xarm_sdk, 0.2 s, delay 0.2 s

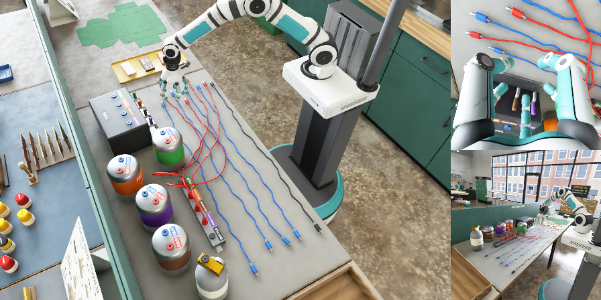R 631 -324 162, 9 -4 -100, 56 83 1, 74, tips 0 -45 146, 43 -14 146, 26 36 147, -26 37 147, -43 -14 146. Base. Camera 1008 910 1285, -30 -56 -78, -88 47 0
arm.set_servo_cartesian([630.8, -324.2, 161.8, 179.2, 5.4, 146.0])
arm.set_gripper_position(398)
arm.move_thumb(0.0, -45.0, 146.5)
arm.move_index(42.7, -13.9, 146.3)
arm.move_middle(26.5, 36.4, 146.7)
arm.move_ring(-26.5, 36.6, 146.8)
arm.move_little(-43.1, -13.8, 146.5)
base.move(0.0, 0.0, 0.0)

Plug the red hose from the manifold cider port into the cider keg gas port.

arm.set_servo_cartesian([633.9, -425.2, 120.3, 180.5, 0.6, 158.4])
arm.set_gripper_position(399)
arm.move_thumb(0.0, -45.3, 146.2)
arm.move_index(42.8, -14.0, 146.3)
arm.move_middle(27.2, 36.5, 146.2)
arm.move_ring(-27.1, 36.6, 146.7)
arm.move_little(-43.0, -13.7, 146.5)
base.move(0.0, 0.1, 0.0)
